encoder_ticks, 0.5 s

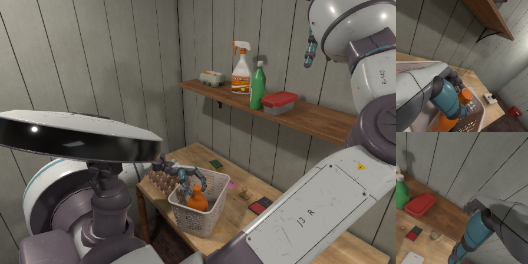R joints 136 18 -72 65 78 -102 45, 764 -27 1633, 0 0 -100, 100 0 0, 119, tips 21 -14 152, 30 130 154, 6 130 155. L joints 5 55 8 107 116 -56 6, 539 341 1007, -16 -88 -45, -98 17 1, 48, tips 22 -24 154, 30 -92 154, 6 -92 154. Torso joints 528. Camera -15 -409 1781, 54 71 -45, 79 -62 -3
3601,2253,1224,2783,2934,893,2555,119,21,-14,152,30,130,154,6,130,155,2103,2678,2136,3262,3369,1410,2112,48,22,-24,154,30,-92,154,6,-92,154,528

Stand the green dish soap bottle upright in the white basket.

3602,2253,1224,2783,2934,892,2555,119,21,-14,152,30,130,154,6,130,155,2103,2678,2136,3262,3369,1410,2113,85,21,-4,153,30,-113,154,6,-112,154,528
